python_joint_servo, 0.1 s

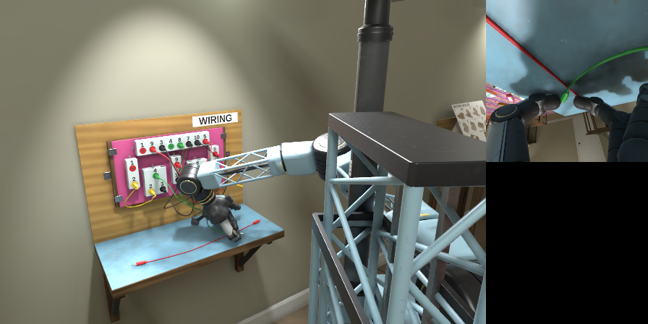R joints -97 76 72 78 -90 105 74, -337 655 750, 53 21 -82, -15 98 15, 20, tips 0 -23 157, 30 125 157, 0 21 160, -30 123 159. Torso joints 334. Base. Camera -307 -419 1342, -1 96 -29, 100 0 -1
arm.servo_j([-1.692, 1.327, 1.249, 1.357, -1.568, 1.835, 1.288])
arm.gripper.move(0.020)
arm.move_thumb(0.000, -0.023, 0.157)
arm.move_index(0.030, 0.125, 0.157)
arm.move_middle(0.000, 0.021, 0.160)
arm.move_ring(-0.030, 0.123, 0.159)
torso.move(0.334)
base.move(0.000, 0.000, 0.000)

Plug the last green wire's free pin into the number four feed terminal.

arm.servo_j([-1.695, 1.328, 1.247, 1.356, -1.569, 1.833, 1.289])
arm.gripper.move(0.012)
arm.move_thumb(0.000, -0.018, 0.157)
arm.move_middle(0.000, 0.017, 0.160)
arm.move_ring(-0.030, 0.125, 0.157)
